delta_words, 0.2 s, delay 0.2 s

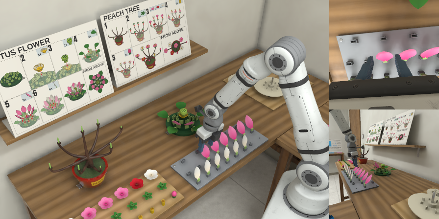R 178 1112 1130, -9 99 10, 77 0 64, 47. Camera 1188, 0 63 78, 100 -1 0

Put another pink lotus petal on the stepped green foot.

R left 1 down 19 away 3 tipaway 0
